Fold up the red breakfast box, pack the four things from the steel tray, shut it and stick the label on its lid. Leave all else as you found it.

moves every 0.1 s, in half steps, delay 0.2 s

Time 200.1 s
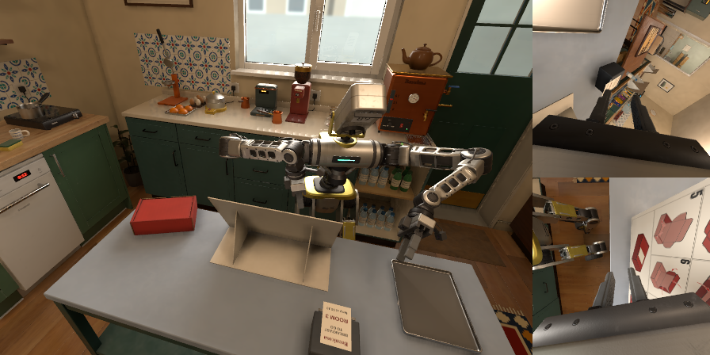C533 R535650441521598499496500400024e467613483 L601648377445541427502413450036e691609454

L502500500
hold
hold
L457522478498512500500
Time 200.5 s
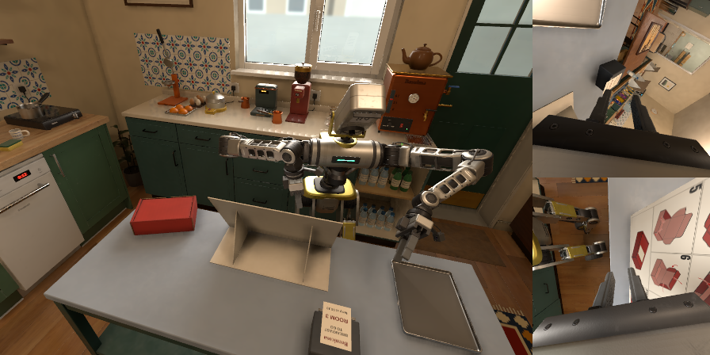C533 R534650441521598499495500400024e467613484 L600648377444541428501413450036e691609453

L412546456498524500500
L393556447498530500500
L395552451496530500500
L396552455496524500500
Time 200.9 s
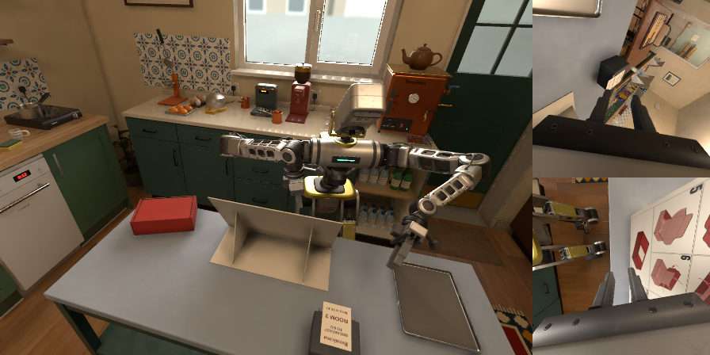C533 R534650441521598499495500400024e467613484 L591653372438540433497413451036e683612447

L398550459496518500500
L414540470498510500500
L437528483
L468514492
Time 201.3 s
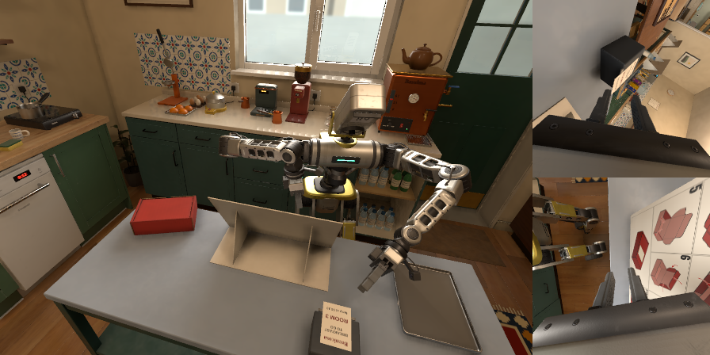C533 R534650441521598499495500400024e467613484 L568664362427539444488412454036e660617436

L490504497
hold
hold
L479510489
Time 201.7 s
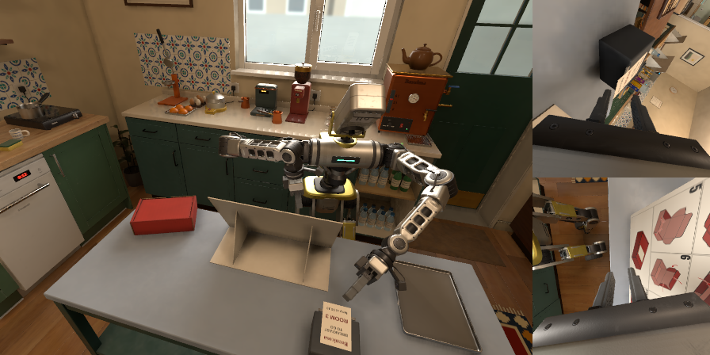C533 R534650441521598499495500400024e467613484 L560668359426539445488412454036e651620434

L463518478
L461518478500502500500
L475510481500500500464
L487506489
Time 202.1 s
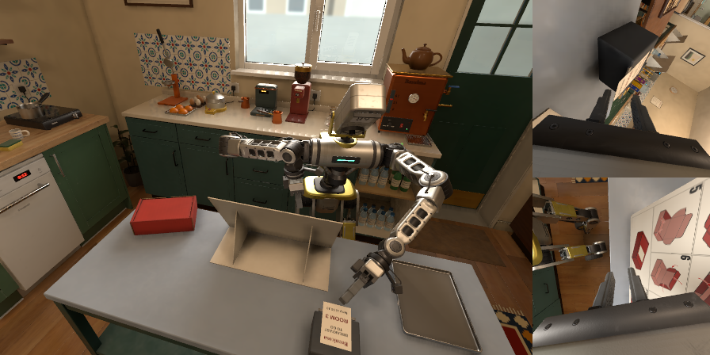C533 R534650441521598499495500400024e467613484 L556670357426539445487412454036e645621433

L496502496
hold
L500512504502500500500
L500504504
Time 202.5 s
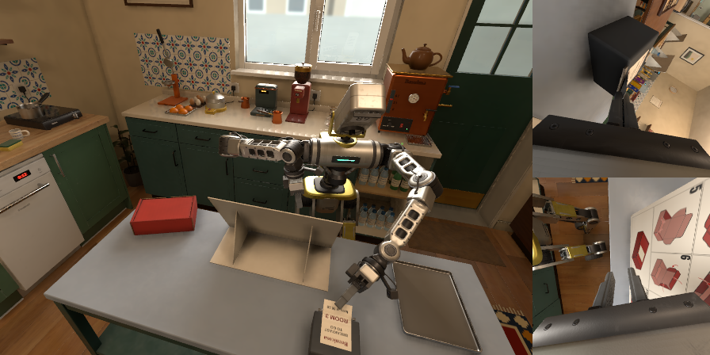C533 R534650441521598499495500400024e467613484 L552670354426538445488411456000e638622433

L500492504
L500474506
L504452508
L520424503e511434513
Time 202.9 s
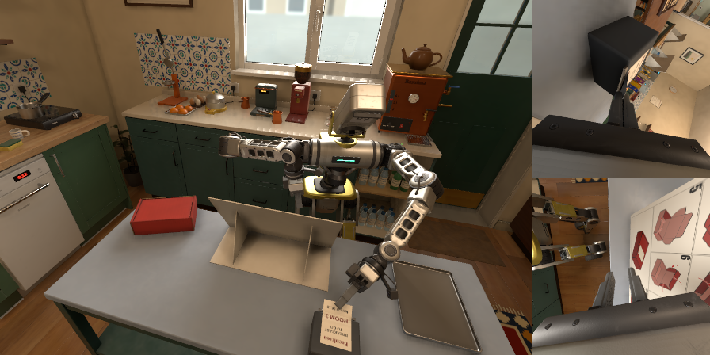C533 R534650441521598499495500400024e467613484 L552669354426538445488411455000e639621433

L542404494
L572414494
L596436503
L604462527504496500500
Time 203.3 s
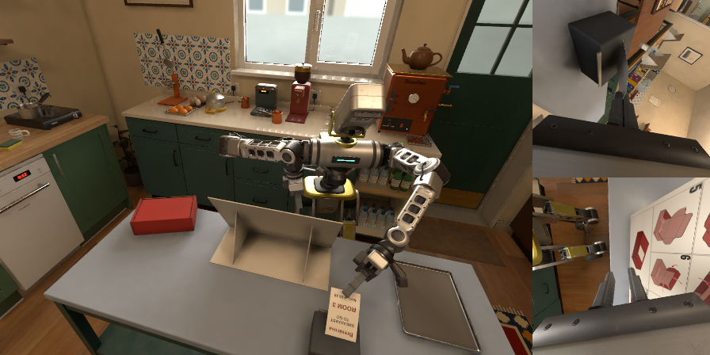C533 R534650441521598499495500400024e467613484 L556654355426538445488412455000e641608436

L597478553506490498500
L574490582508484498500
L555498603510480497500
L548502612510478497500
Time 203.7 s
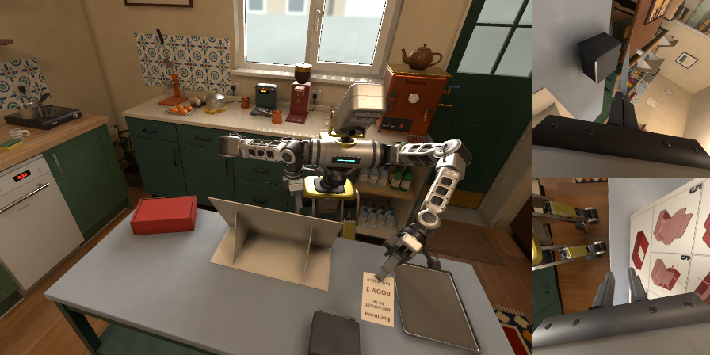C533 R534650441521598499495500400024e467613484 L578644360428540443489413452000e659595444

L543502606510480497500
L525502567506488498500
L507502522
hold
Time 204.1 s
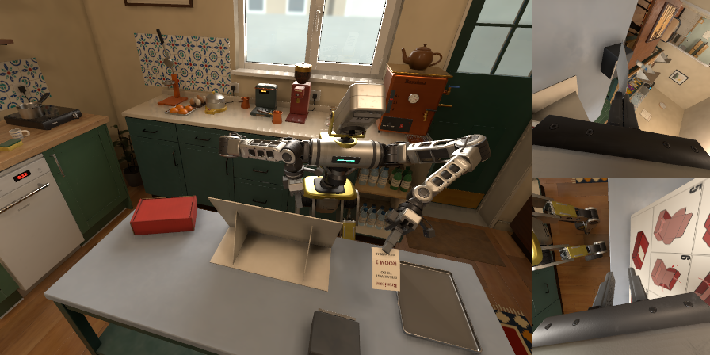C533 R534650441521598499495500400024e467613484 L589644383438545436497417445000e682595453

hold
hold
hold
L500500500 B500500502
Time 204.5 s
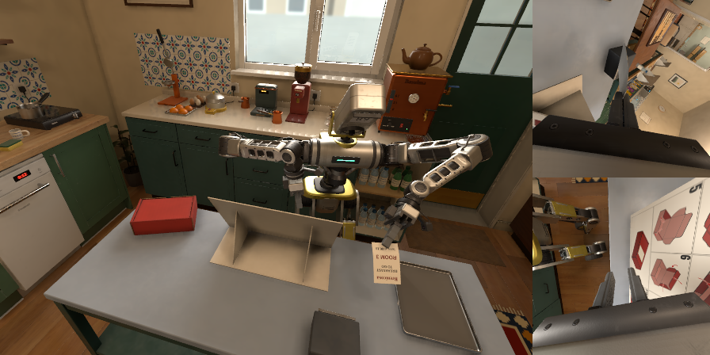C533 R534650441521598499495500400024e467613484 L590644386439546435497417444000e683596455

B499500507
B497500514
B496500522
B495500530
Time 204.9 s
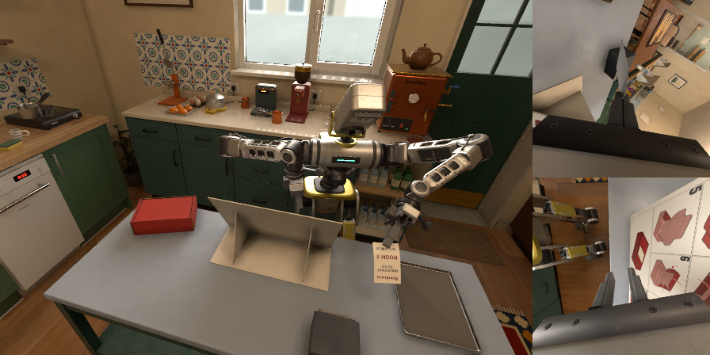C533 R535650441521598499496500400024e467613483 L591644386440546435497417444000e684595456

L502500500 B493500537
R502500500 B492500544
L502498502500498502500 B491499550
B490499556
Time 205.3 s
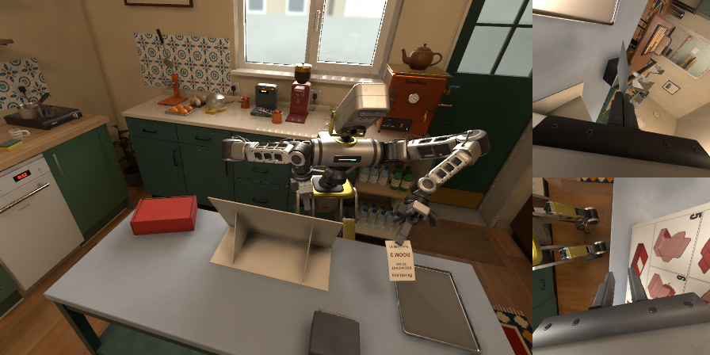C533 R542650439521598501504500400024e471613475 L603644389446546430502417444000e689596466

L500502500 B489499561
B489500566
B488499570
R502500499 B487499574
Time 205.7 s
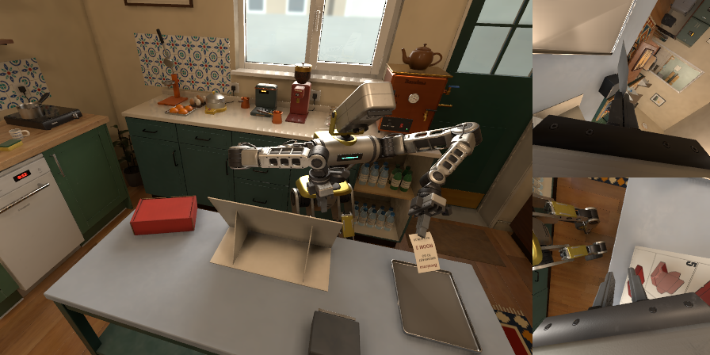C533 R557650436520598504521500402024e480613460 L626644398459545421513417446000e698596488

B486499577
R500500500 B486499580
L502500501 B486499582
B486499582
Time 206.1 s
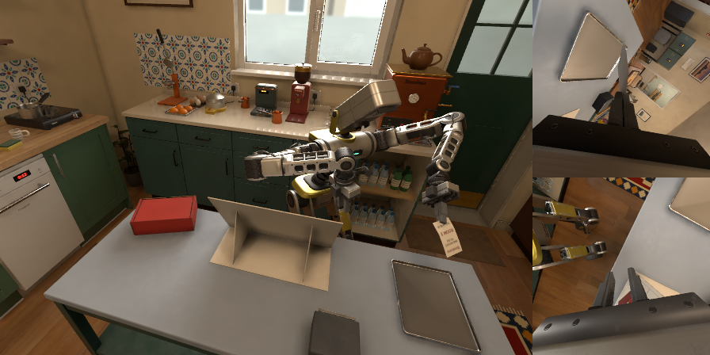C533 R577650437519598509542500409024e497613443 L652644414477545414524417450000e702596519

B486499582
B486499582
B486499581
B486499579
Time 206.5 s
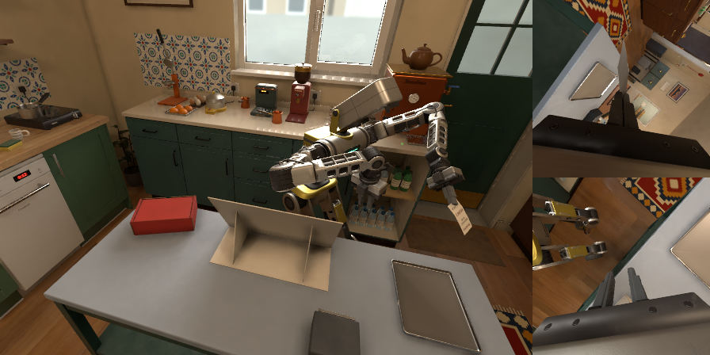C533 R598650442516598513564500423024e519613428 L677644440500545411536417458000e699596554

B486499576
B487499573
B488499569
B489499565
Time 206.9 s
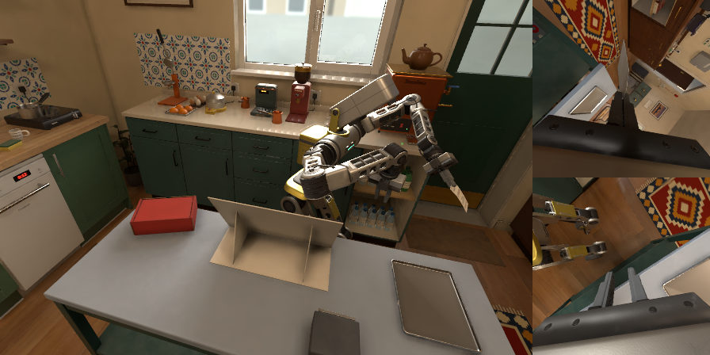C533 R617650453512598517580500441024e544613420 L694644470521545413545417468000e688596586

L499500498 B489500560
B490500554
B492500547
R499500498 B493499541
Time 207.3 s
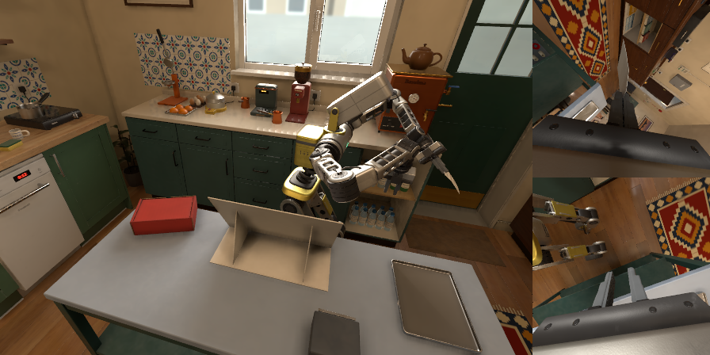C533 R630650465509598519591500458024e565613418 L702644497538545419551417477000e673596609

B494499534
L499500498 B495500527
B497500520
R500500500 B498500513
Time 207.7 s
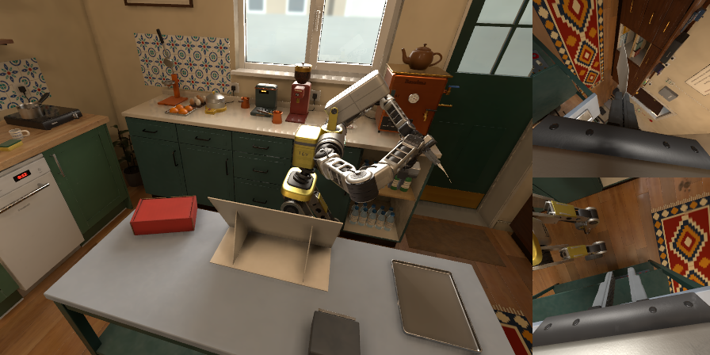C533 R636650474506598520595500470024e578613419 L704644515548545425553417484000e661596622

R499500498 L499500498
B497500500
L499500498 B492500499
R498500501 B486500500
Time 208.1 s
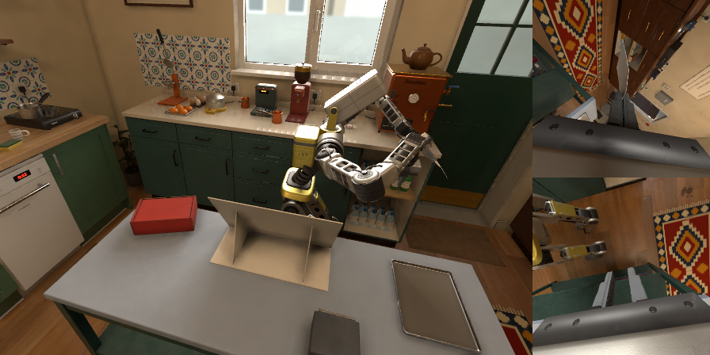C533 R638650477505598520597500474024e583613420 L704644520551545427554417486000e657596626

B480500500
B474500500
B468500500
B463500500
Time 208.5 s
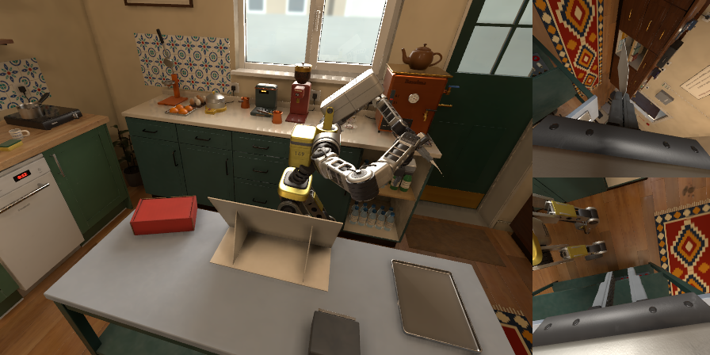C533 R633650478505598520597500474024e577613421 L699644521551545427554417486000e652596627

B459500500
B454500500
B450500500
B446500500
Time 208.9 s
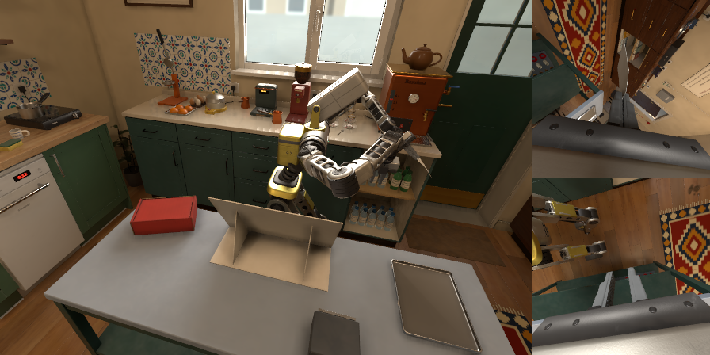C533 R618650482505598520597500474024e562613425 L684644525551545427554417486000e636596631

B442500500
B438500500
B435500500
B433500500
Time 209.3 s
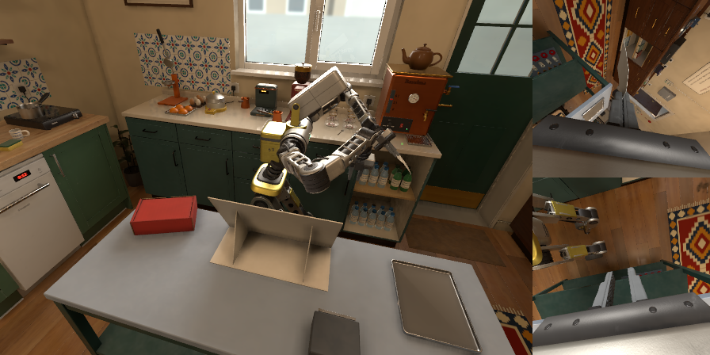C533 R595650488505598520597500474024e539613431 L661644531551545427554417486000e613596637

B431500500
B429500500
B428500500
B428500499
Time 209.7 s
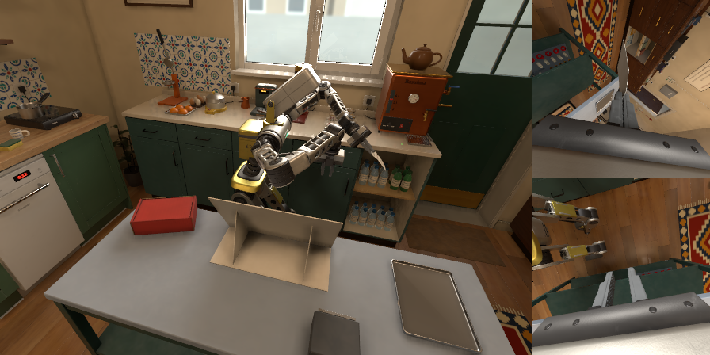C533 R566650496505598520597500474024e510613439 L632644539551545427554417486000e585596645

B427500499
B427500500
B428500500
B429500500
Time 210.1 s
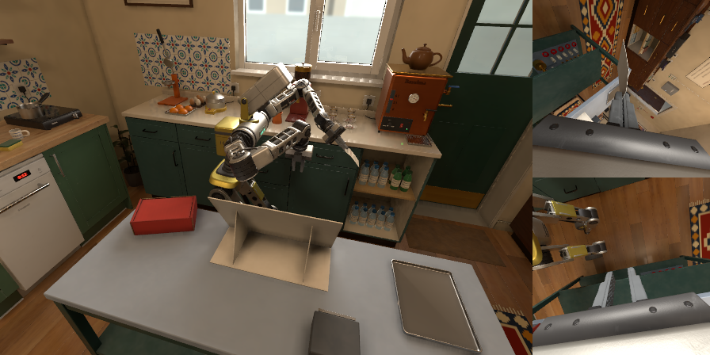C533 R535650504505598520596500474024e479613447 L601644547551545427554417486000e554596653

B431500500
B433500500
B436500500
B438500500
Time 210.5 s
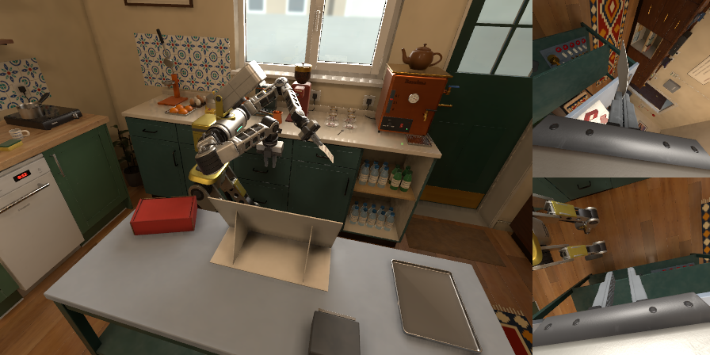C533 R505650512506598520597500474024e449613455 L571644555551545427554417486000e524596661

B442500500
B445500500
B449500500
B454500500
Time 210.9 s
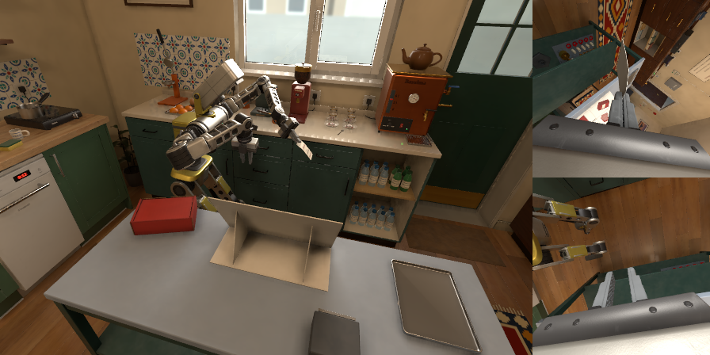C533 R478650519506598520596500474024e422613462 L544644562551545427554417486000e497596668

B459500500
B464500500
B469500499
B474500499
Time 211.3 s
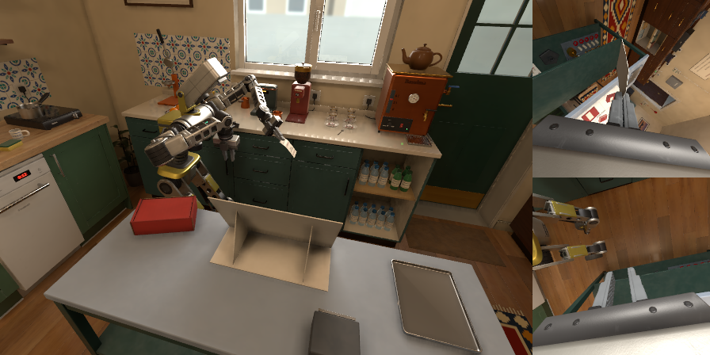C533 R458650525506598520596500474024e402613468 L524644568551545427554417486000e477596674

B480500500
B486500501
B491500500
hold
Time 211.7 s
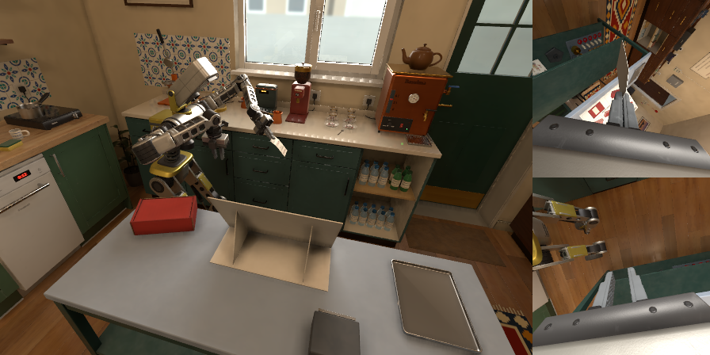C533 R447650528506598520596500474024e391613471 L513644571551545427554417486000e466596677

B500500495
B501500487
B500500478
L499498498502502499500 B500500470
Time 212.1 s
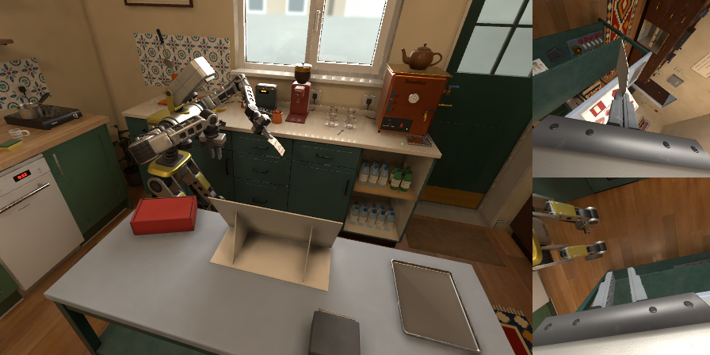C533 R444650528506598520596500473024e388613471 L511644571551545427554417486000e464596677

B501500462
R499500498 L500502500500500500500 B501500455
L499502498 B501500448
B501500442
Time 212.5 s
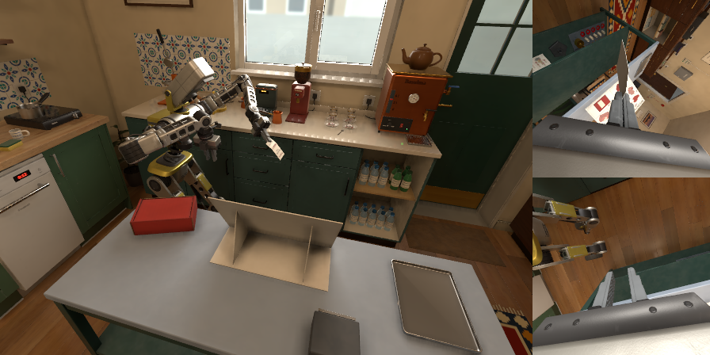C533 R438650522507598519594500465024e377613471 L508644559543546422552417480000e471595668

B501500436
B501500431
B502500426
B502500423
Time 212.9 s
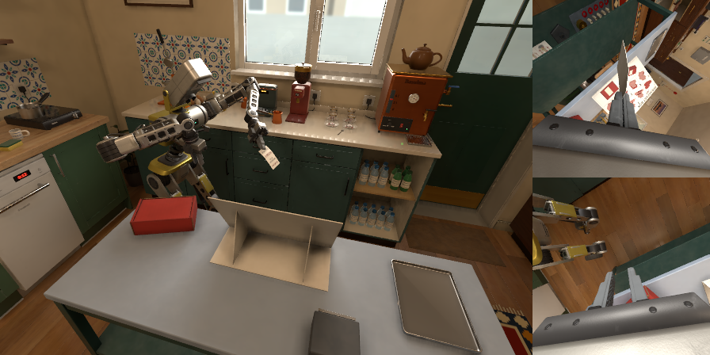C533 R424650512511598518586500449024e355613473 L499644536529546416548417472000e482596651

R499500498 B502500421
B502500420
B502500419
L500500500 B502500419
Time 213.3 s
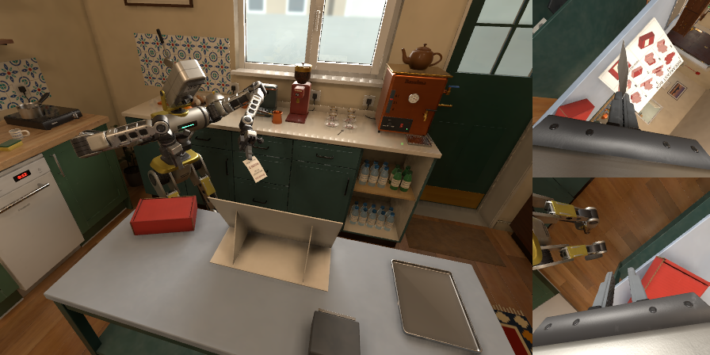C533 R403650504515598515572500430024e327613481 L482644509509546412540417461000e492596625

B501500420
B501500422
B502500426
B502500430
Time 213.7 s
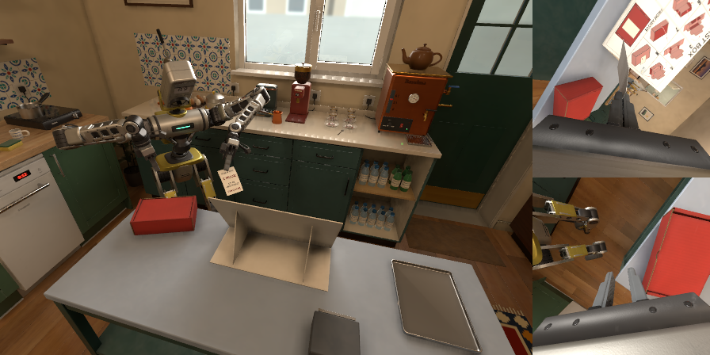C533 R380650500518598511553500415024e300613497 L457644486487546412529417452000e495596596

B502500434
B501500439
B501499445
R502500501 B501499452
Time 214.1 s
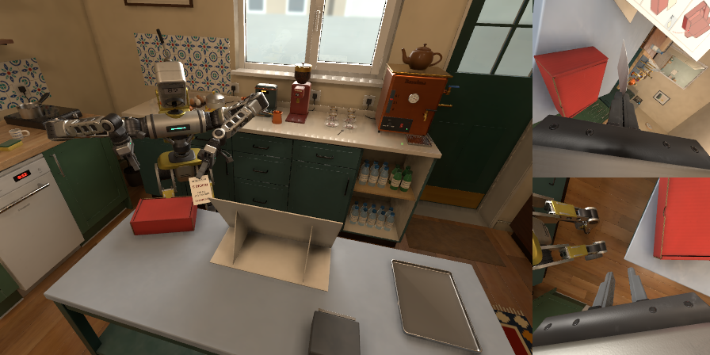C533 R359650502520598507533500406024e280613516 L431644471468546417518417447000e492596570

B501500460
L502500500 B501501468
R502500500 L504500501 B501500475
B500500483
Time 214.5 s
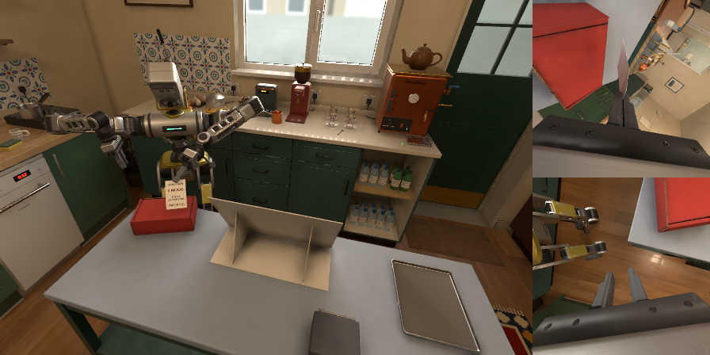C533 R344650505521598504518500402024e269613532 L412644464456546423510417445000e487596553

L502500500 B500500492
R502500500
hold
hold
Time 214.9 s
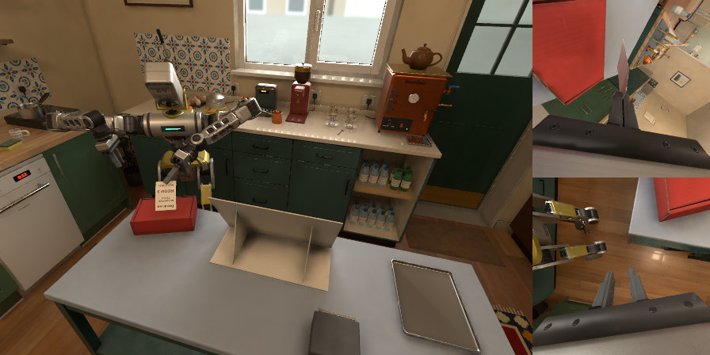C533 R340650507521598503513500401024e266613538 L405644463452546425507417445000e485596547

hold
hold
R519508450500500498500 L471526494
R537514400 L445548491
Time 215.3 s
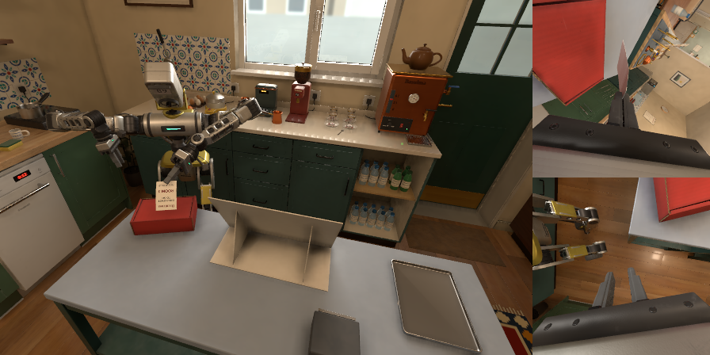C533 R340650507521598503513500401024e266613537 L405644463452546425507417445000e485596547

R546520379501500496500 L447548487
R546518381501500496500e569490434 L465530493
R546516383 L480512499
R546518379499500496500
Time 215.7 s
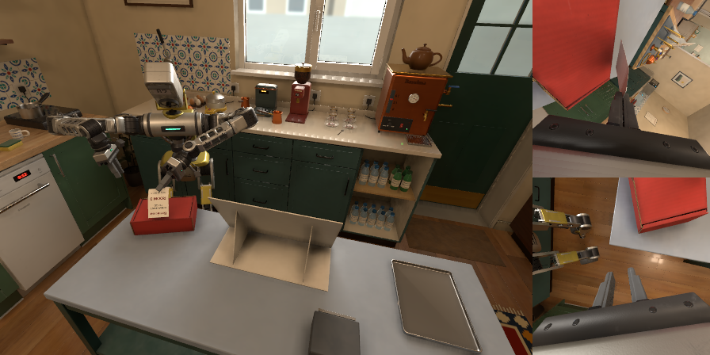C533 R348653487523597504513501401024e275612527 L396652461452546425507417445000e481603539

R546520379 L500500500
R543516389499500496500
R529510431
hold
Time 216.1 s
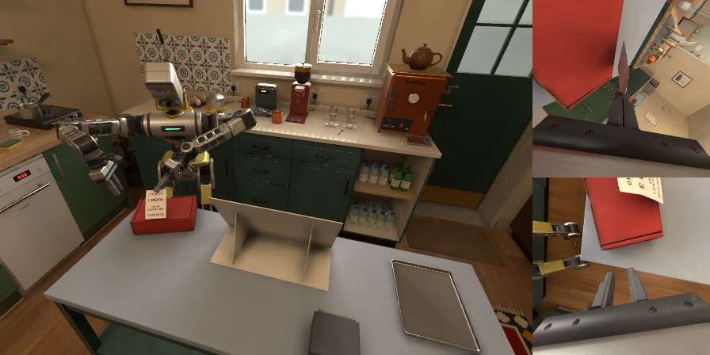C533 R357657461525597504513501401024e293613513 L394653461452546425507417445000e480605537

hold
hold
hold
hold
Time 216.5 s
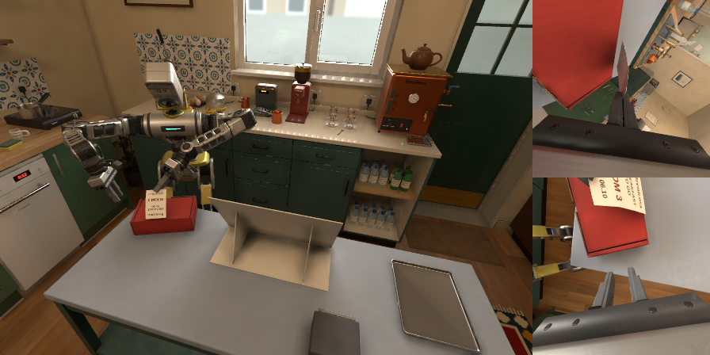C533 R360658456526597504513500401024e301614509 L394653461452546425507417445000e480605537

R546508490497500508493 L498510512
R591516482496500518487 L497520524
R613522482495500522500 L501526526e508518499
R611522484493502519500 L497528526e508516499
R608528492494500511500 L495528524
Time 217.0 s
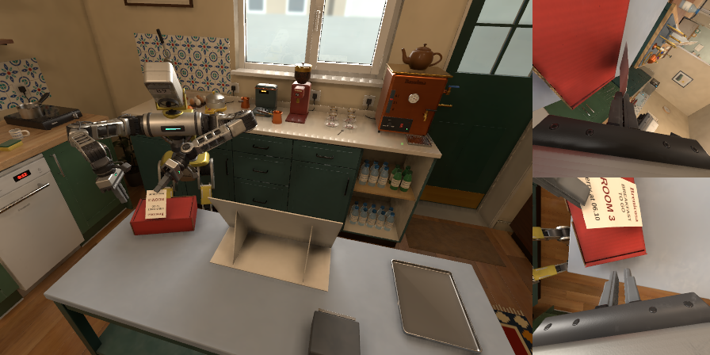C533 R369659453520598502513500401011e311613506 L394655463452546425507417445000e481607537

R603536501497500506500 L497530522
R564542504 L498532518e511540495
R522544501498500502503 L496534516e513546496
R498540498 L496536512e507544495
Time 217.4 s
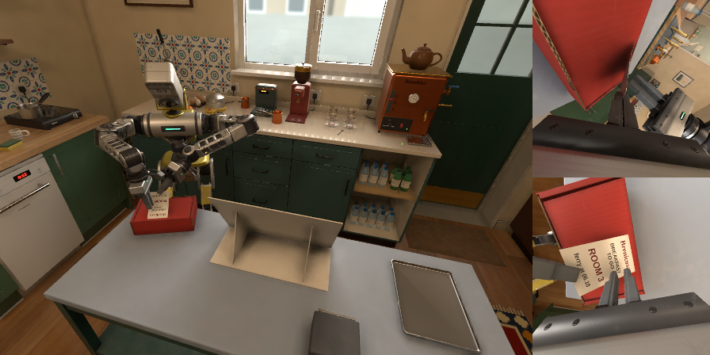C533 R393666452510600499513498401011e339616505 L393662469452546425507417445000e482612536

R500532500500500500496 L499532510500500500510
R500516500 L501520506500500500509
R500510500
L500502498
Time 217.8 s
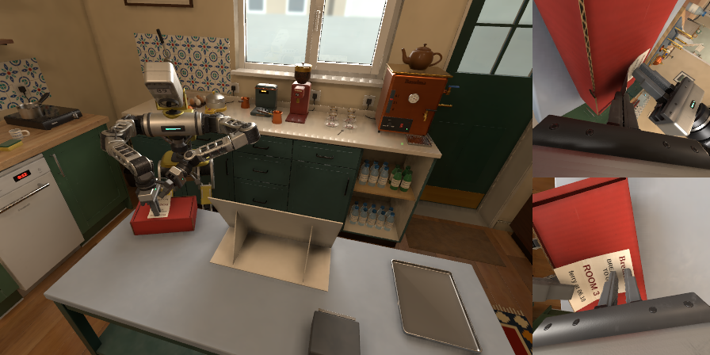C533 R395674452509600499513498401011e341620505 L393669471452546425507417445008e484621535

L500500502
L496498528
R500510500 L499492552502498500507
L531470556510490499500e526466532
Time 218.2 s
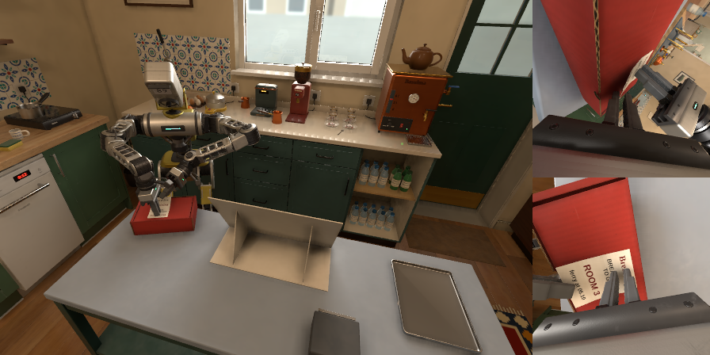C533 R395674452509600498513497401010e341620505 L393670472452546425507417445009e484622535

L569446545518480498513e541432558
R499496504499500504500 L594440534527468497500e541420572
R498484512499500510500 L606442524535460496514e534424577
R497482536498500512500 L610444522537462495500e532440581
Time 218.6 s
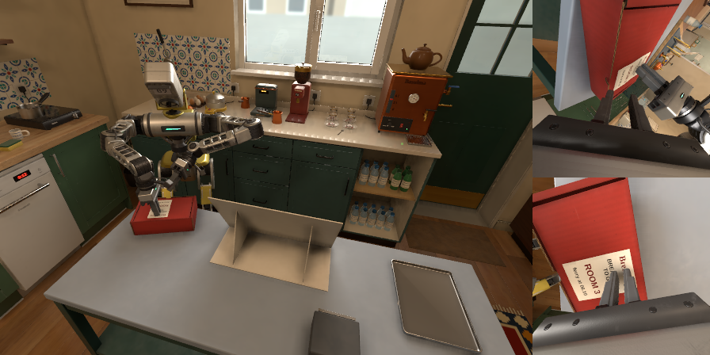C533 R395674452509600498513497401010e341620505 L400663483458551425511421440029e490615542

R493494554499500510500 L611448527536472491519
R493514539499500506500e472484498 L609458528533498482500
R496528516 L609468528528526473518
R501522504 L611472529524540471500
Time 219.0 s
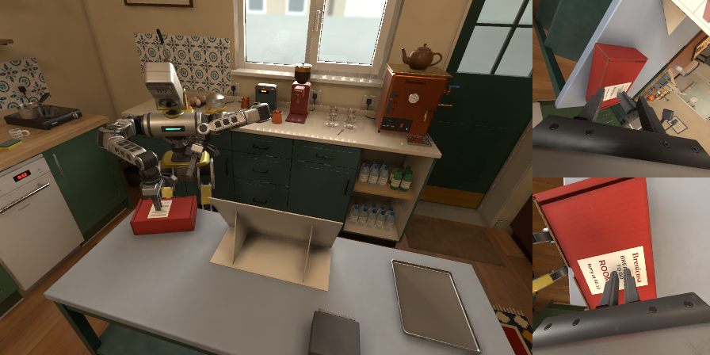C533 R395672459501600497513497401010e337616505 L423651489479571432526437427062e498603560

L607474528524542471500
R499496506 L570482519516528482500
R498484514 L528494506
R496480534 L506498499500502498500
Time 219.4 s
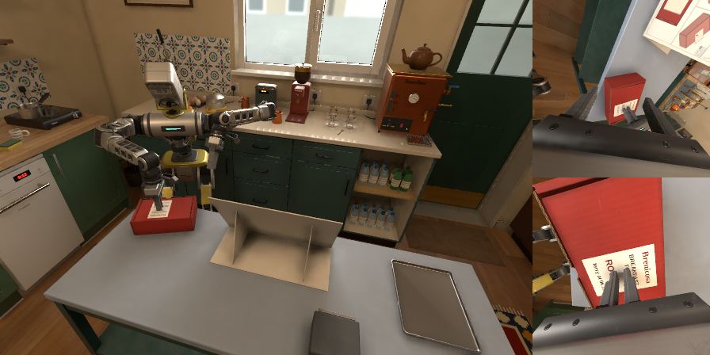C533 R394674461500600497513496401010e336616505 L447645495482586452494450413080e505608574

R493492554
R495514542
R498528518 L500500500
R499524504
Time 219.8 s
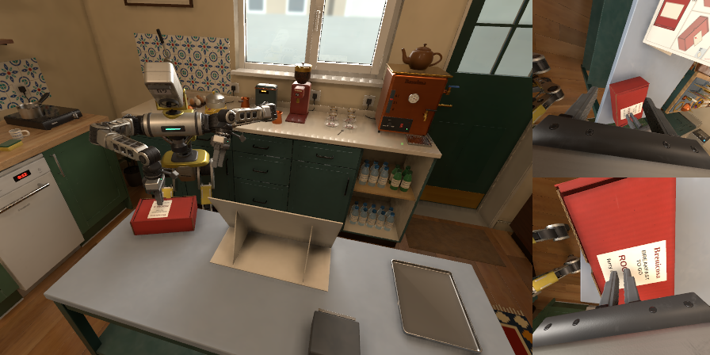C533 R393672468500600497513497401010e330612505 L450644496482587455488453413080e506609575

R500508500
R500486500
R496458501502500500517
R464442501495492493500
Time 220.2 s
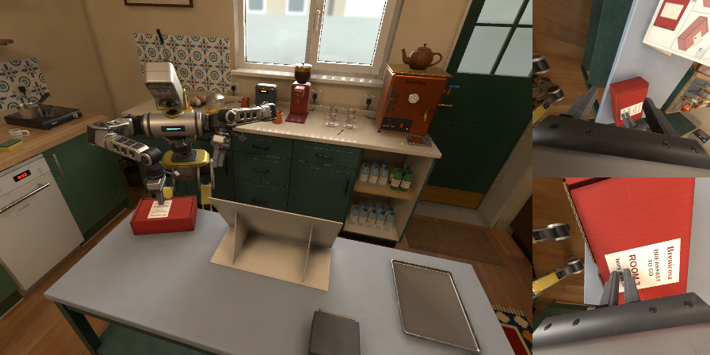C533 R393675471501600497513497401010e329613505 L450644496482587455488453413080e506609575

R423448504487484488527
R401454503484480484500
R401456503484480484518
R402456505484480484500e379494547
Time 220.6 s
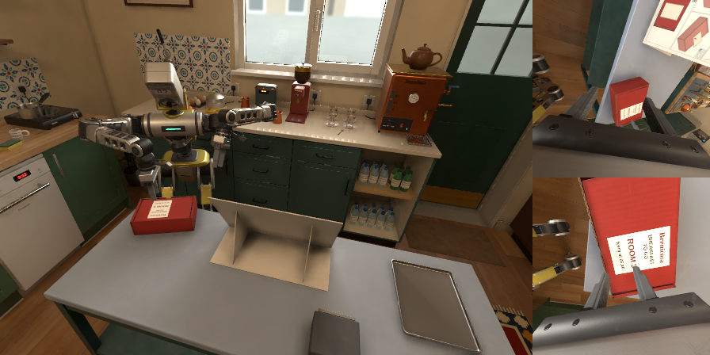C533 R385665471505600493519492402045e317608507 L450644496482587455489453413080e506609575

R402456505486480486517
R402456505486480484500
R406458506486480486500
R439472504491488491500
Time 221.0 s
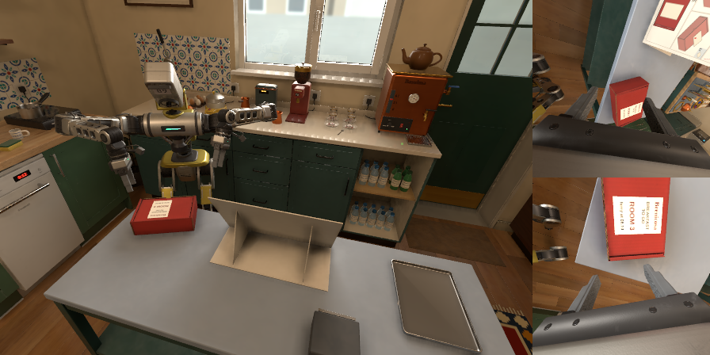C533 R363655472519597482532477408080e290607517 L450644496482587455489453413080e506609575

R480490501496496498500
hold
hold
hold
